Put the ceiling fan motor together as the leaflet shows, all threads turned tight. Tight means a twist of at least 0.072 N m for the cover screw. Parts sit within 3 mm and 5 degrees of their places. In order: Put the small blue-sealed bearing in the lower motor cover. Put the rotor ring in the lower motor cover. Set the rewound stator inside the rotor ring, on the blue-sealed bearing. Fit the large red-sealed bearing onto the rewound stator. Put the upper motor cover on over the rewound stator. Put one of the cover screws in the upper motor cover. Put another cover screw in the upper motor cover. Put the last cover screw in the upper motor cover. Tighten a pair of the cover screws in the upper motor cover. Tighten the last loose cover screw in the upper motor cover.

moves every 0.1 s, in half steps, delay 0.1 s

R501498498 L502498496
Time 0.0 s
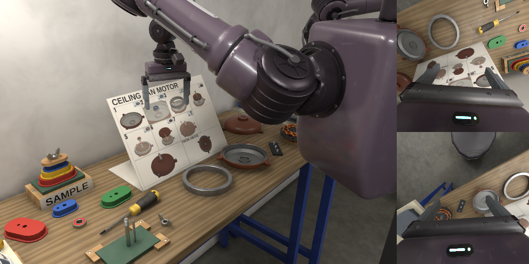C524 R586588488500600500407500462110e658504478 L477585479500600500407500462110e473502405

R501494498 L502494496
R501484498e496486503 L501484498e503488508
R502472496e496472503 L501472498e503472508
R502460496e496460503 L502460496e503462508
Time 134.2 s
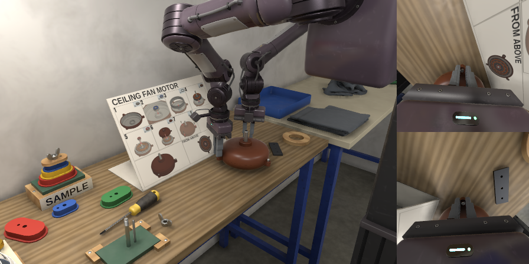C524 R549638532500600500600500500013e604521549 L518638500500600500450500586012e491528443

R501498499501486501500 L501500499500486500500
R506500498501546501500e504510499 L500500500500546500500
R506500498500592500500 L500498503500592500500
R507500496499612499500 L498498504500612500500
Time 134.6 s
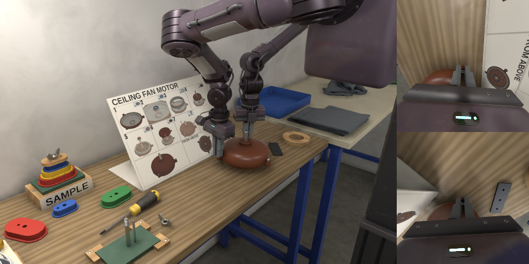C524 R549638532500600500600500494007e606523549 L518638500500600500455500589008e492526445

R506500495500608500505 L501498504501608501505
R504500496500568500500 L501496501501568501500
hold
hold
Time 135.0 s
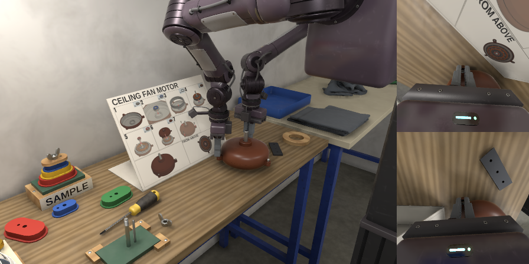C524 R550638532500600500578500437011e610527549 L518638501500600500516500599010e493522448

R500498497500490500500 L500498497500490500500e503498503
R499498499500450500500e482482500 L499498496500450500500e499512496
R496498501500408500500 L500498494500408500500
R493498498500388500500 L501500489500388500500
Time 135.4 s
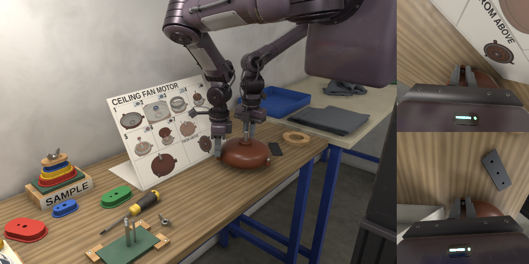C524 R550638532500600500591500459012e607524549 L518638501500600500490500600013e492524446

R495498497501392501488 L502500490500392500487
R497498497501434501500 L502500493500432500500e501516492
R500498497500478500500
hold
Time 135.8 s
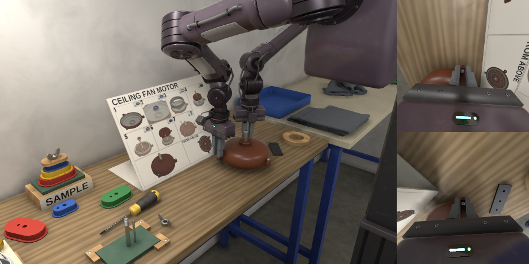C524 R548638532500600500598500518012e604521549 L518638499500600500435500576013e492529443

hold
hold
hold
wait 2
R503500500500548500500e504510499 L501498501500548500500
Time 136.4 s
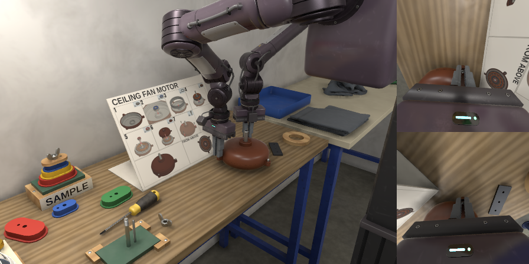C524 R549638532500600500598500519007e604521549 L518638499500600500434500575007e492528443

R504500499500598500500 L500498503500598500500
R506500498500616500500 L501498504500616500500
R506500498500610500510 L501498504500608500510
R506498498500568500505e510514499 L501498501501566499505
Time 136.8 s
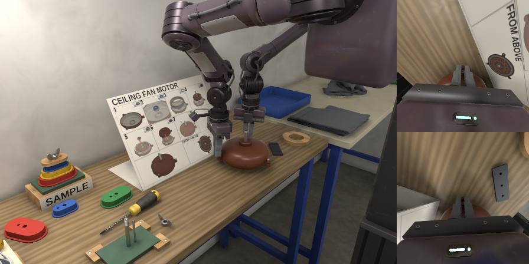C524 R549638532500600500589500454007e609527549 L518638500500600499496501600007e493522448

L501498499501522499500
hold
R501498499501492501500 L503498497500490500500
R499500499500452500500 L502500496500450500500
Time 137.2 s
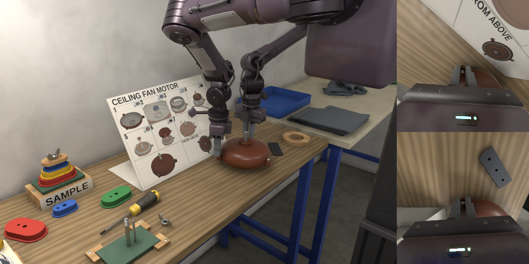C524 R550638532500600500578500437012e609527549 L518638501500600500516500599017e493521448

R497498500500408500500 L499498493500408500500e494526481
R493498498500388500500 L499500490500388500500
R495498497500392500488 L502500490500392500488
R497498497500432500500 L501500492500434500500
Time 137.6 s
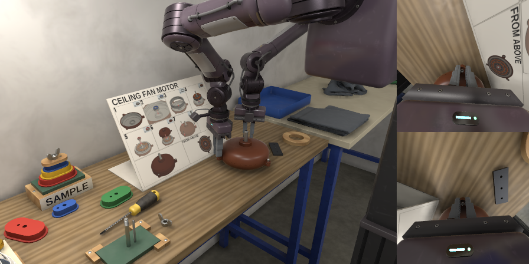C524 R549638532500600500600500500008e605521549 L518638500501600500450500586008e492528443

R500498497501484501500 L499500496499486501500
R503498497501546501500e504510499 L499500499500546503500e505482517
R506498498500594500500 L499500501501594501500
R507498496500614500500 L497500503500614500500
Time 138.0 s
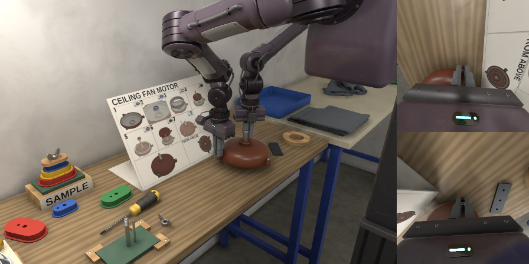C524 R549638532500600500600500494008e606523549 L518638500500600500455500589007e492526445

R506498495500608500510e519528497 L498500504500608500510e514466531
R504498496500566500505e509514498 L499498501500566500505
R502498496499522501500 L499498499501522501500
R500498497
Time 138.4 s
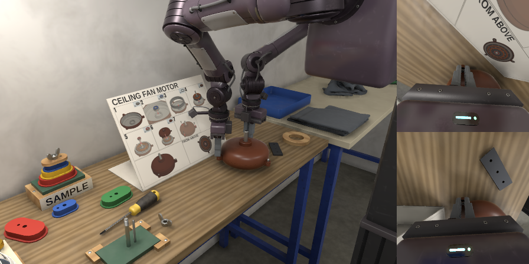C524 R550638532500600500578501437008e610527549 L518638501500600500515500599017e493521448

R500498497500490500500 L502498496500492500500
R499498499501450499500 L502498496500452500500
R496498501500408500500 L502500493500408500500
R494498500500390500500e466470498 L501500492500388500500
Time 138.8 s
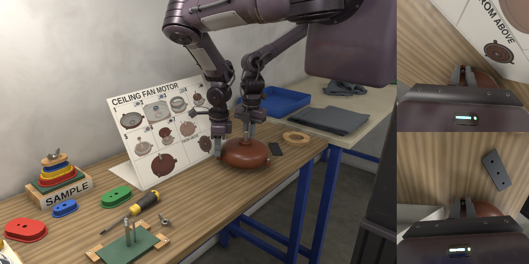C524 R550638532500600500591500459013e608525549 L518638501500600500491500600012e492525446

R495498497501392499487 L501498492500392500488
R497498497501432499500 L502498493500432500500
R500498497500486500500 L502500496500484500500
R503498497499546501500 L501500501500546500500e506482519
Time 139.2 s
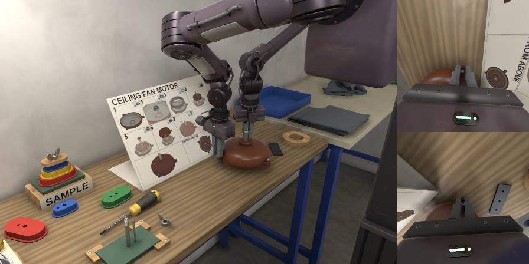C524 R549638532500600500598500519008e604520549 L518638499500600500435500576008e491529442

R506500498499592501500 L500500503500594500500
R507500496500614500500 L501500504500614500500
R506500495500610500510e519528497 L501498504500608500505
R504498496500568500505 L501498501500566500500
